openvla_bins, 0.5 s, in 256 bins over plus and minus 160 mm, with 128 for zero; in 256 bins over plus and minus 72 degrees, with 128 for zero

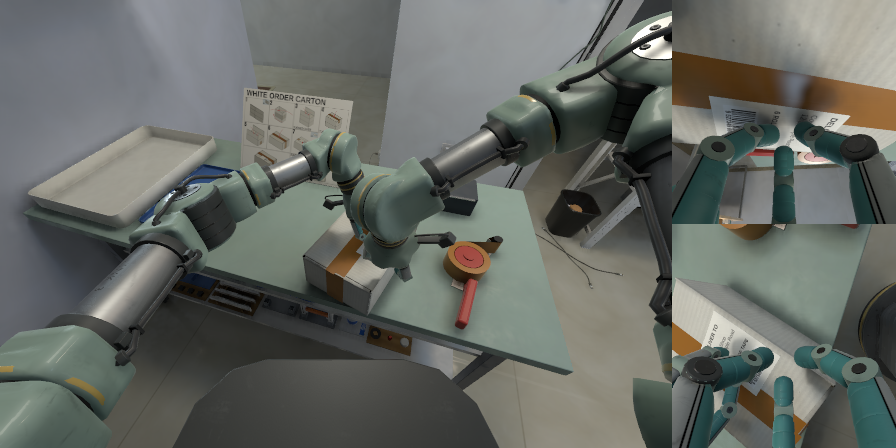R 119 77 555, 22 42 88, -56 80 -24, 22, tips 0 -19 146, 17 9 147, -17 9 146. L 106 28 655, 44 72 53, -9 -55 83, 14, tips 0 19 149, 12 -6 147, -10 -6 146. Base. Head 0 46. Camera 627, 0 -69 -72

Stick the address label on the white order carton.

208 119 116 128 128 128 40 128 128 128 128 128 128 128 128 128 113 149 119 128 128 128 16 128 124 127 128 128 128 128 128 128 128 128 128 128 128
